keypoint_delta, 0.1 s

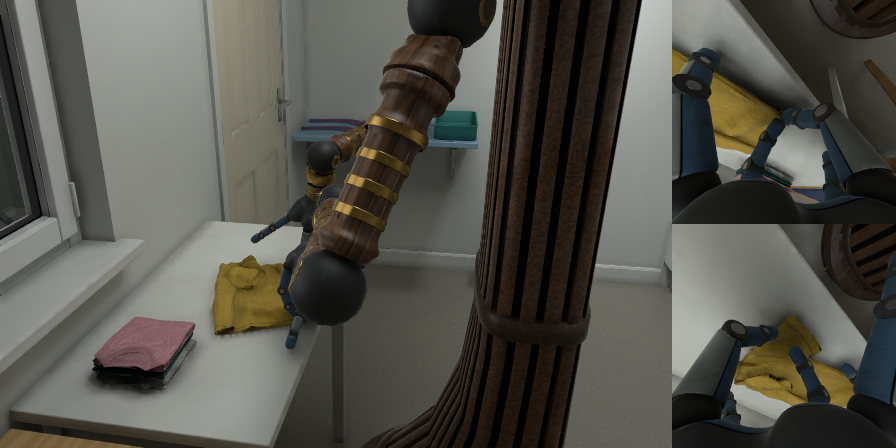R -82 676 1411, -17 98 4, -19 0 -98, 29, tips 0 -24 179, 146 0 158, 0 24 179, -146 0 158. L -86 697 1154, -30 95 1, 95 30 -10, 0, tips 0 11 175, 116 0 177, 3 -8 173, -116 0 177. Base. Camera 1521, 0 38 92, 100 1 0

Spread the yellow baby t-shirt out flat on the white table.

R500511499500501504498501495i500500500m500500500r499500500 L500500500500500500500500500t500483489i500500500m497523483r500500500 B500500500
